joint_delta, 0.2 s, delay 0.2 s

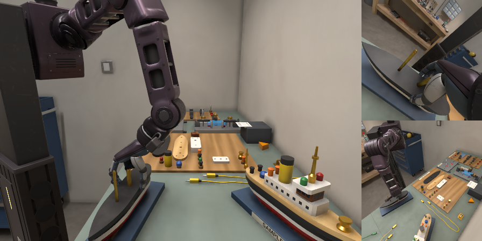R joints 39 107 -124 93 -34 49 0, -27 -460 83, -1 0 -100, -40 92 1, 49, tips 13 8 105, 20 70 105, 5 70 105, -9 36 47, -18 35 43. Torso joints 806. Base. Camera -312 -830 357, 77 58 -26, 60 -80 -1

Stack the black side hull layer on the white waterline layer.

R480470513494482484550485t501533492i499482497m500484496r500500500l500500500 B500500500
